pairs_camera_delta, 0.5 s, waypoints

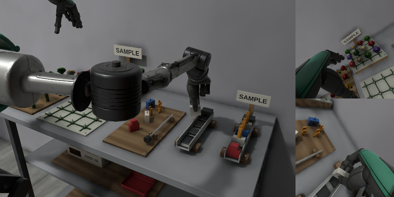R 164 25 909, 13 92 38, 15 -39 91, 11, tips 15 33 124, 24 59 125, 6 59 125, -10 43 56, -22 41 51. L -291 -261 967, 1 90 43, -45 39 -80, 96, tips 15 12 123, 21 -106 124, 4 -106 125, -13 -107 122, -28 -104 102. Base. Camera 514, -1 -90 -43

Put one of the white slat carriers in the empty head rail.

R: position x=+28 y=+5 z=+17 rotation rx=+1.6 ry=+19.8 rz=+7.9 grip=-11 thumb thumb_x=+1 thumb_y=+14 thumb_z=-5 index index_x=-1 index_y=-7 index_z=-2 middle middle_x=-1 middle_y=-6 middle_z=-3 ring ring_x=+0 ring_y=+0 ring_z=+0 little little_x=+0 little_y=+0 little_z=+0 | L: position x=+0 y=+0 z=+0 | base forward=+0 left=+0 turn_left=+0.0
